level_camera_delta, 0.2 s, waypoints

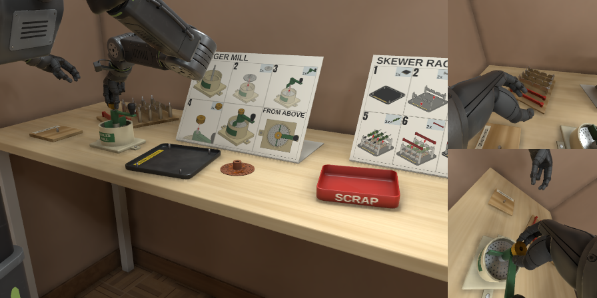R -340 286 1250, 0 100 0, -56 0 83, 22, tips 12 22 104, 21 57 105, 5 57 105, -8 36 47, -18 35 42. L -500 226 1378, 66 74 -9, -14 0 -99, 33, tips 13 -17 104, 20 -62 105, 6 -63 105, -8 -34 56, -18 -33 50. Base. Camera 417, -1 33 94, 100 3 0

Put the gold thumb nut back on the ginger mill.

R500500500500500500493t499500500i500499500m500499500r500499500l500500500 L500500500500501500499t500500500i500499500m500500500l501500500 B500500500
